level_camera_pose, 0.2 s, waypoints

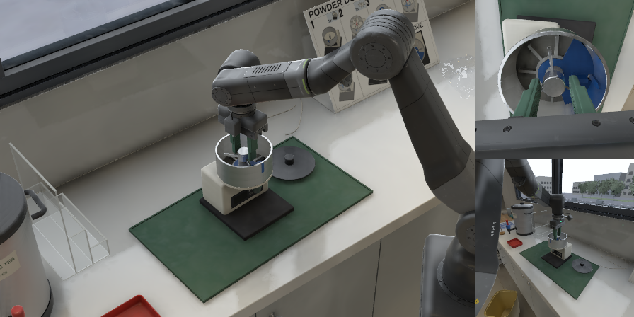R -30 1180 1426, 1 100 0, 75 0 -66, 37. Camera 1367, -2 64 76, 100 4 0
R493795607501600500575500434037

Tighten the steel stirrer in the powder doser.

R493795607500600500595500470037
